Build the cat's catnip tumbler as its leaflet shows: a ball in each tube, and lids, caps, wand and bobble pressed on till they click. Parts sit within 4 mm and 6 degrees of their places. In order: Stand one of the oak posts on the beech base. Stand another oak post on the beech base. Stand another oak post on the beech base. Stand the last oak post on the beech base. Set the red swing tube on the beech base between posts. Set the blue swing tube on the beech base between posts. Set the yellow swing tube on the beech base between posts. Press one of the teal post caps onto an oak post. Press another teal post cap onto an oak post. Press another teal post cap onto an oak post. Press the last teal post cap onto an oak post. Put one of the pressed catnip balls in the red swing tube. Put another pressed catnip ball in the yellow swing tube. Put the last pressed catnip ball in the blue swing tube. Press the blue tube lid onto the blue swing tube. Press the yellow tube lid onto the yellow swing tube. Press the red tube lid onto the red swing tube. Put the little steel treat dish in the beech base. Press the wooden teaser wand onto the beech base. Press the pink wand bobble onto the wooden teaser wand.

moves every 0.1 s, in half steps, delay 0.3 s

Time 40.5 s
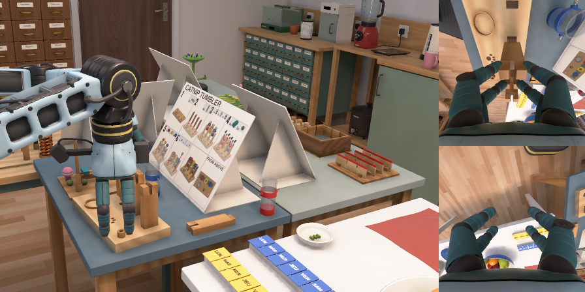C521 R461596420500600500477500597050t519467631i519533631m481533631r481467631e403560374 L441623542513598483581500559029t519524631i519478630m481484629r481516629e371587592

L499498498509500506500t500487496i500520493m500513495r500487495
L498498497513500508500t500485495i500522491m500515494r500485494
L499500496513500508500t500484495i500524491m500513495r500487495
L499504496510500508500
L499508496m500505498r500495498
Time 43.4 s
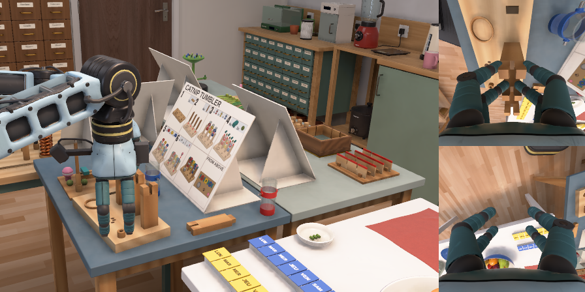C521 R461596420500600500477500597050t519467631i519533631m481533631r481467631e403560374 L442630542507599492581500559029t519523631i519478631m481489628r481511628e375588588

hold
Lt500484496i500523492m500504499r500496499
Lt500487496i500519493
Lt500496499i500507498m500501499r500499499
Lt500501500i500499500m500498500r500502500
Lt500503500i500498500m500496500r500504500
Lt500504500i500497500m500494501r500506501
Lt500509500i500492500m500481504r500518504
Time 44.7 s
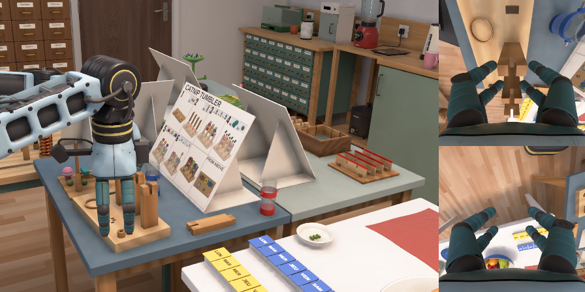C521 R461596420500600500477500597050t519467631i519533631m481533631r481467631e403560374 L442631542506599492581500559052t519535631i519467631m481476630r481524630e375589588

L498476501m500498500
L496450501
L489424498
L478410496
L465412493
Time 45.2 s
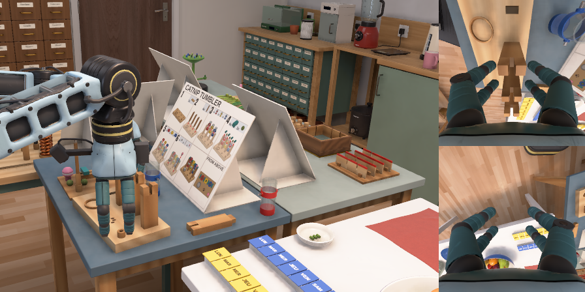C521 R461596420500600500477500597050t519467631i519533631m481533631r481467631e403560374 L442630542507599492581500559050t519533631i519467631m481468631r481532631e375588588

L459424490
L461442490
L468458493e496478505
L480476497e496482505
hold
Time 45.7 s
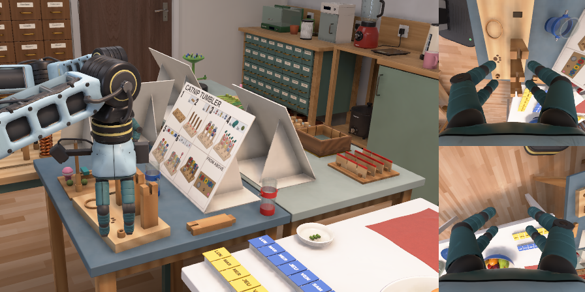C521 R461596420500600500477500597050t519467631i519533631m481533631r481467631e403560374 L437614541507599492581499559049t519532631i519467631m481468631r481533631e375583590

L496496501500500500500
hold
hold
B500500501
B504503508
B512509521
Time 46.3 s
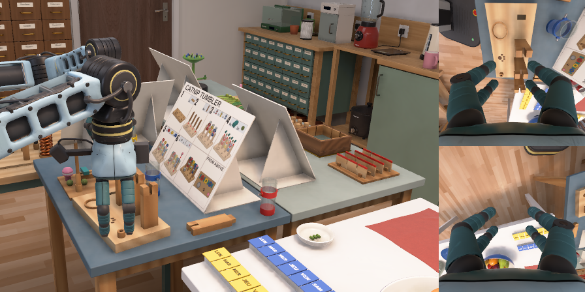C521 R461596420500600500478500597050t519467631i519533631m481533631r481467631e403559374 L434609540507599492581499559049t519532631i519467631m481468631r481533631e375579591

B520515537
B526521550
B532526560
B535529567
B536530570
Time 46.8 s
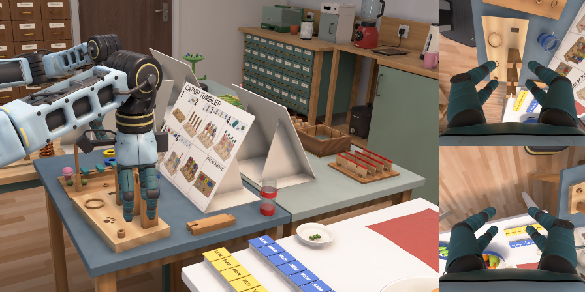C521 R470596437500600501470500595050t519467631i519533631m481533631r481467631e413559383 L433608553508599493576499565049t519532631i519467631m481468631r481533631e371579598

B536530569
B534528565
B530525558
B525520547
B518514533
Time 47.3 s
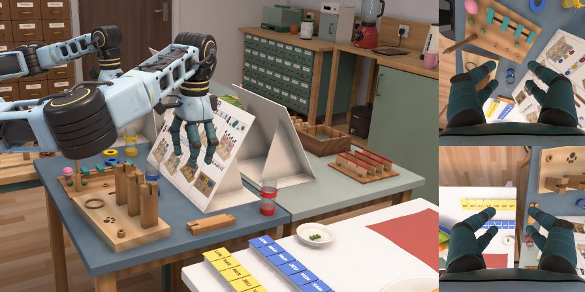C521 R489596495500600500447500585050t519467631i519533631m481533631r481467631e447559427 L424609599509599494557499582049t519532631i519467631m481468631r481533631e353579625

B509507518
B506502506
B513500500
B525499498
B532499499
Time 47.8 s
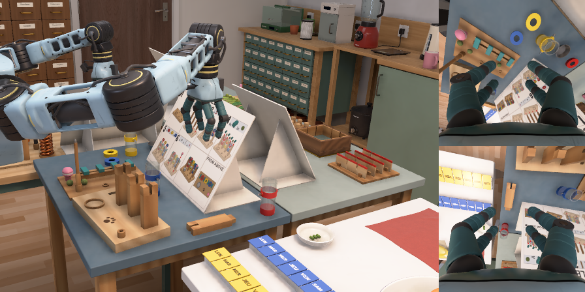C521 R492596528500600500436500577050t519467631i519533631m481533631r481467631e461559458 L414609622510599495545500589049t519532631i519467631m481468631r481533631e338579640

B532500500
B523500500
B510500500
hold
hold
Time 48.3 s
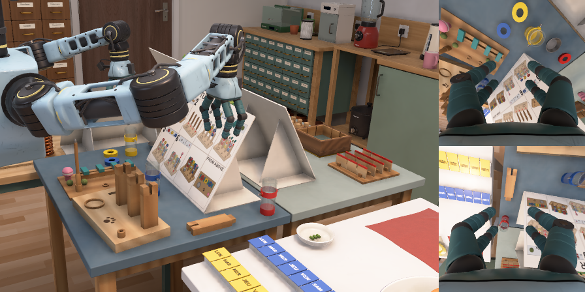C521 R504597535499600500436500577050t519467631i519533631m481533631r481467631e472559467 L425609629509599495546500589049t519532631i519467631m481468631r481533631e349579647

hold
hold
hold
hold
hold
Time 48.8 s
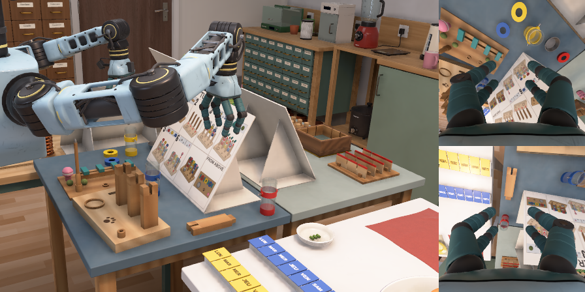C521 R504596535500600500436500577050t519467631i519533631m481533631r481467631e473559468 L426608630510599496546499589049t519532631i519467631m481468631r481533631e350579649

R491512494500516500500t500501500i500499500m500499500r500501500
R487528492500536500500
R485542489500554500500
R481546487500566500500
R480546485500574500500
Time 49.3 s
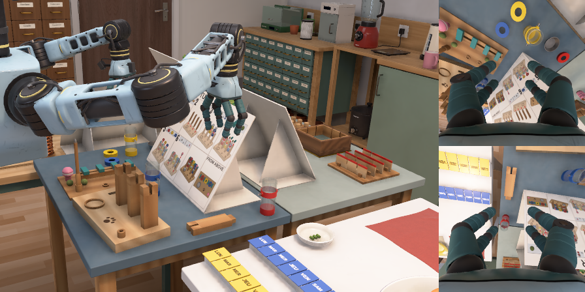C521 R504596535500600500438500578050t519467631i519533631m481533631r481467631e473560468 L426608630510599496546499589049t519532631i519467631m481468631r481533631e350579649

R481544487500576500500
R481544487500578500500
R484542487500578500500
R484540487500578500500e493508483
R483538490500576500500
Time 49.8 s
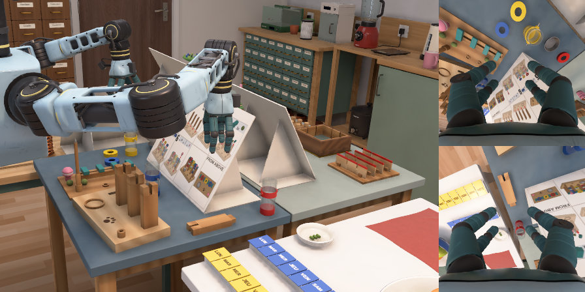C521 R501607533500600500484500599048t519468631i519532631m481532631r481467631e472564463 L426609630510599496546499589049t519532631i519467631m481468631r481533631e351579649

R485536489500576500500
R485536489500576500500
R485536489500578500500
R485534489500578500500
R485534489500578500500
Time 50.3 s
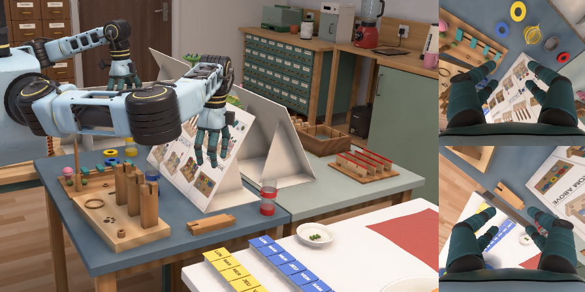C521 R498615531500600500539500592048t519468631i519532631m481532631r481468631e471566460 L426609630510599496546499589049t519532631i519467631m481468631r481533631e351579649

R485534489500578500500
R485534489500578500500
R483534490500578500500
R485534489500576500500
R485536489502576499500e492504489
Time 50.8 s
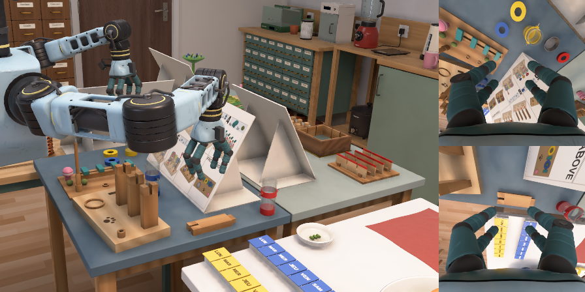C521 R495622529500600499579500562048t519468631i519532631m481532631r481468631e469569457 L426609630510599496546499589049t519532631i519467631m481468631r481533631e351579649

R485536489500578500500
R485534489500578500500
R485536489500578500500
R483538490500578500500
R482540488500576500500
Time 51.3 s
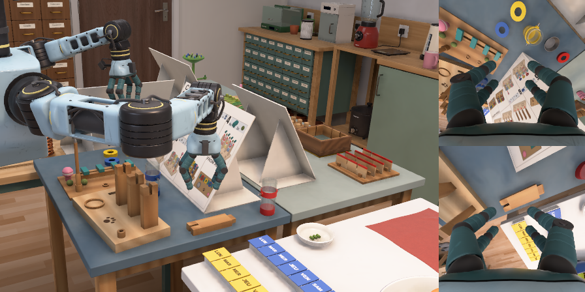C521 R492630526500600499600500505048t519468631i519532631m481532631r481468631e468570454 L426609630510599496546499589049t519532631i519467631m481468631r481533631e351579649

R482540488500576500500
R482542485500578500500
R481544487500576497500
R481544487499572498500
R482542488500566500500
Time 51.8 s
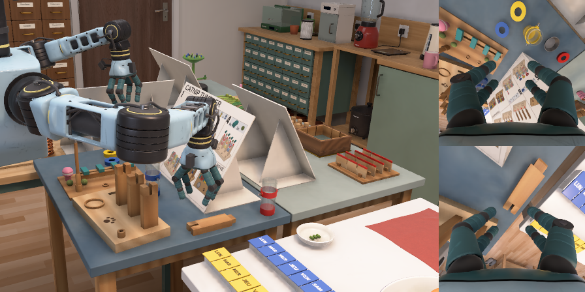C521 R489639524499600500587501452048t519468631i519532631m481532631r481468631e467573452 L426609630510599496546499589049t519532631i519467631m481468631r481533631e351579649

R485536489500552500500
R486528490500538500500
R491518494502522499500
R495508496
R497502500500504500500
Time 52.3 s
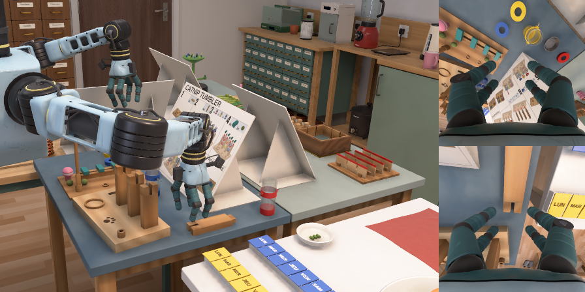C521 R486648521499600500556500417048t519468631i519532631m481532631r481468631e465575450 L426609630510599496546499589049t519532631i519467631m481468631r481533631e351579649

hold
hold
hold
hold
hold
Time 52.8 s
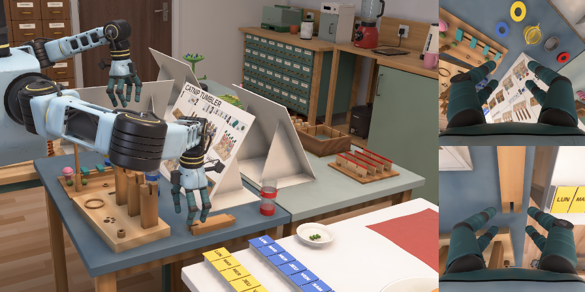C521 R486649521499600500550500413048t519468631i519532631m481532631r481468631e465575450 L426609630510599496546499589049t519532631i519467631m481468631r481533631e351579649

hold
R497498500
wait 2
R496524498
R494548499500500497500
R494560499
R496552498t500505500i500495500m500495500r500506500
R496532498r500510500
R497516500t500505500i500495500m500495500r500505500
Rt500505500i500494500m500494500r500505500
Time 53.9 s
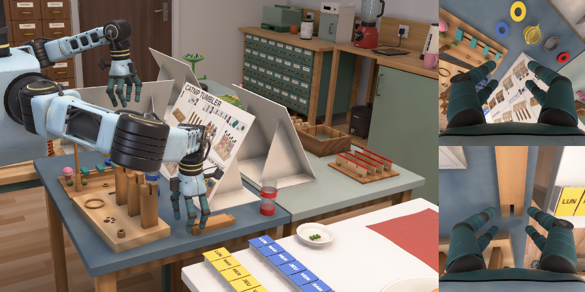C521 R485655521500600500550500413048t519468631i519532631m481532631r481468631e466576451 L426609630510599496546499589049t519532631i519467631m481468631r481533631e351579649

Rt500505500i500494500m500494500r500503500
Rt500502499i500495499m500496499r500505499
Rt500504499i500492498m500494498r500507498
hold
R499494498t500507499i500491498m500494499r500506499
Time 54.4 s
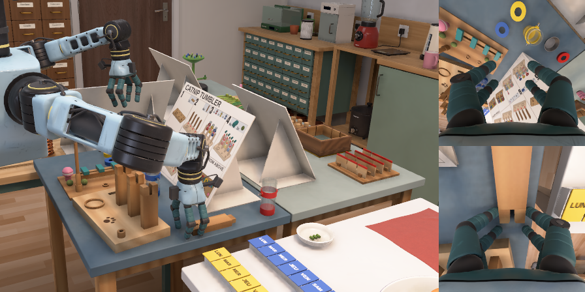C521 R485660521500600500550500413037t519474631i519527632m481526631r481475631e467577452 L426609630510599496546499589049t519532631i519467631m481468631r481533631e351579649

R500468500
R504436502
R506404505
R507384507
R509372506500500503500
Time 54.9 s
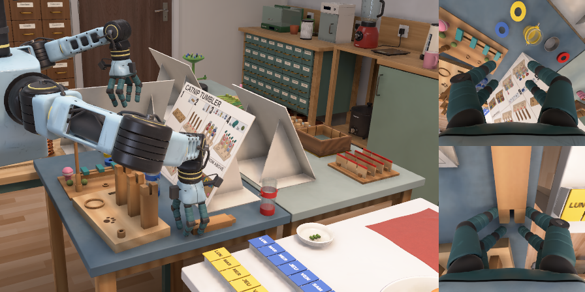C521 R485659521500600500550500413036t519474631i519526631m481519630r481483629e466577451 L426609630510599496546499589049t519532631i519467631m481468631r481533631e351579649

R509368509500498503500e502474503 Le503500500
R504368519498486501500e512468521
R498370538494472499500e527458542
R488380562493458497500
R479392585493448497500
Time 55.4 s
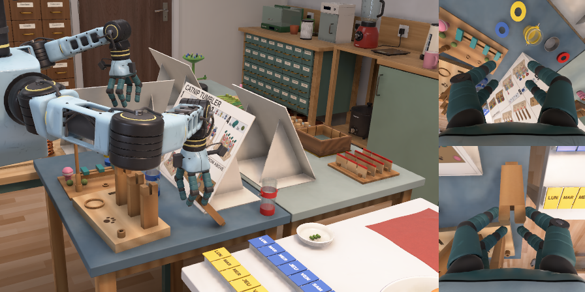C521 R487636522500600501550501413036t519475631i519526631m481517630r481484629e464574449 L426609630510599496546499589049t519532631i519467631m481468631r481533631e351579649

R468408601492440499500
R458420610490434497500
R443430611490430497500
R429438608492426499500e519446618 L497500500
R410450595490426500500e509450614
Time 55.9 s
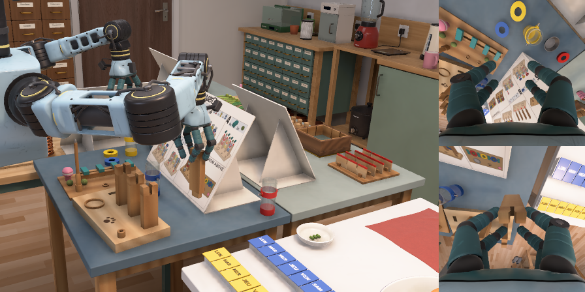C521 R486614533502600498569497428035t519475631i519526631m481517630r481484629e471564462 L426609630510599496546499589049t519532631i519467631m481468631r481533631e351580649

R395462581491426501500t500503499i500493498m500502500r500499500e500456605
R379478558490426502500r500498500
R370494538488426504500i500495499m500503501
R364512515488426504500i500494499m500501500r500499500
R365530499488428504500t500504499i500493499m500499500r500501500
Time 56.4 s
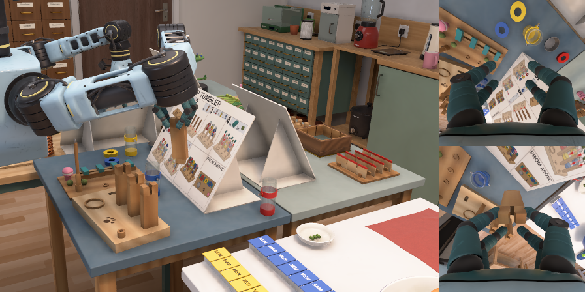C521 R471600556506599491597492477033t519476631i519525631m481517630r481484629e476553485 L426609630510599496546499589049t519532631i519467631m481468631r481533631e351580649

R373552486487432506500t500506499i500491498m500497499r500503500
R385572478487438506500e494512561
R409588478487446506500
R436594482490454507500
R462582488493466505500t500503500i500494499m500502501r500498501
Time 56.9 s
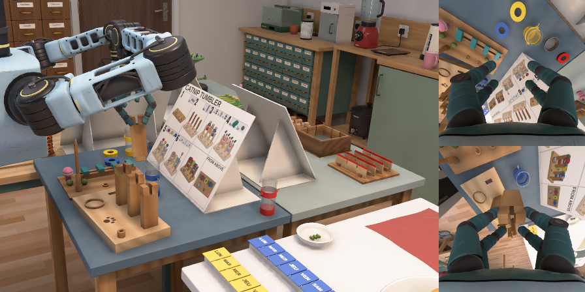C521 R444603561511598486595493529032t519476631i519524631m481518630r481484629e474550501 L426609630510599496546499589049t519532631i519467631m481468631r481533631e351580649

R480564492496478505500t500502500i500496499m500503501r500497501
R489538495500488503500t500501500m500504501r500496501
Ri500497500
R498506497i500498499m500503500r500497500
hold
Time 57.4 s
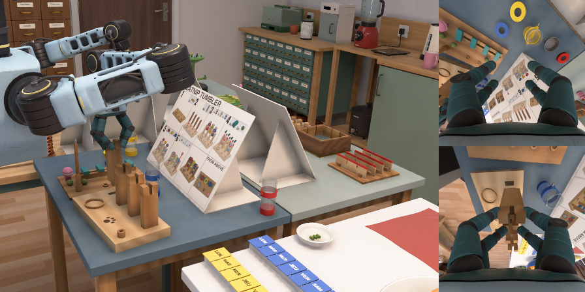C521 R431619558513598483583499556031t519477631i519524631m481517630r481485630e474556511 L426609630510599496546499589049t519532631i519467631m481468631r481533631e351580649

Ri500498499
Ri500496499m500499500r500501500
Rt500505498i500492498m500496499r500504499
Ri500491498m500495499r500505499
Rt500506498i500490498
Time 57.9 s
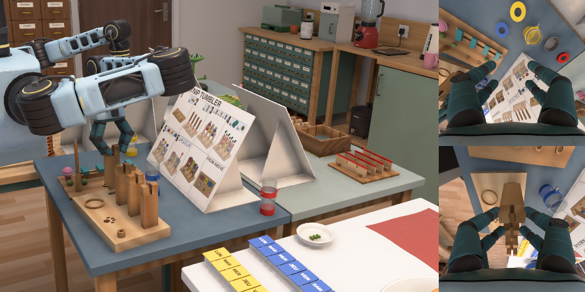C521 R430623558512598483581500559033t519476631i519525631m481521630r481481630e474557511 L426609630510599496546499589049t519532631i519467631m481468631r481533631e351580649

Rr500503499
Rm500498500
hold
hold
R500500497
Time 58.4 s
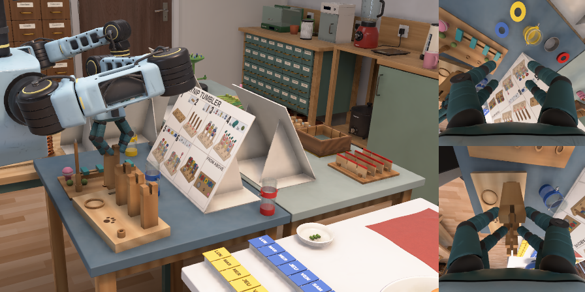C521 R430623558512598483581500559035t519475631i519526631m481517629r481485629e474557511 L426609630510599496546499589049t519532631i519467631m481468631r481533631e351580649

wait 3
R501496494t500508498i500486496m500498499r500502499
R503494490500498497500t500513497i500479494m500491497r500509497
R505496489t500517495i500473491m500485494r500515494
R504504492i500473490
R503510493502500499500
R503512493m500494497r500506497
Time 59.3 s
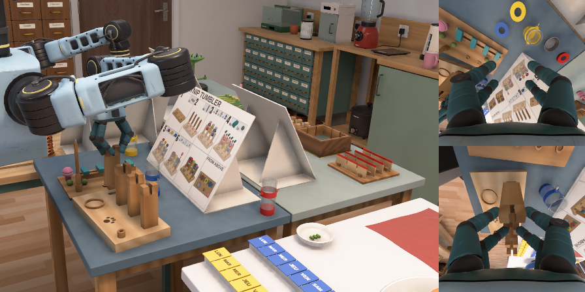C521 R431622557512598483581500559035t519475631i519526631m481515629r481487628e474557510 L426609630510599496546499589049t519532631i519467631m481468631r481533631e351580649

R501508494
hold
hold
hold
R499502498
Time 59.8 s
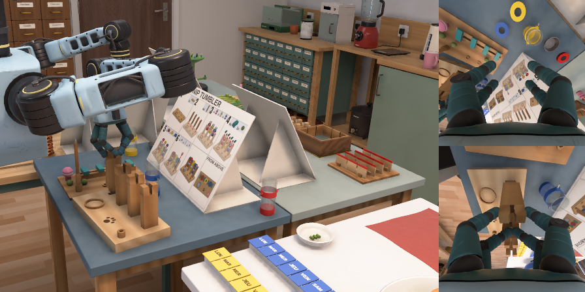C521 R432624556514598484580499560034t519476631i519526631m481507626r481495626e475558509 L426609630510599496546499589049t519532631i519467631m481468631r481533631e351580649

R500504497
R500508497
R502508496
R502510496
R500510497
R498516501
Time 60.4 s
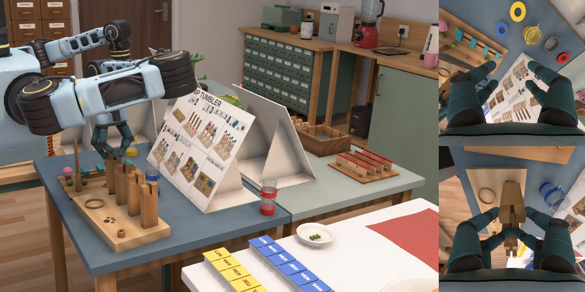C521 R432625556514598484580498560034t519476631i519526631m481507626r481495626e475558509 L426609630510599496546499589049t519532631i519467631m481468631r481533631e351580649

R495520506
R496524505
R497524502
hold
R499512498
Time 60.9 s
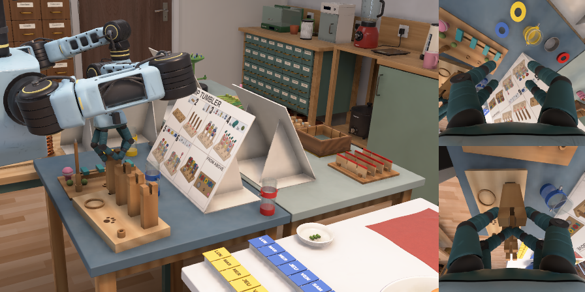C521 R432627556514598484580499560034t519476631i519525631m481507626r481495626e475559509 L426609630510599496546499589049t519532631i519467631m481468631r481533631e351580649

hold
hold
hold
R499490498
R499476498
R499470498
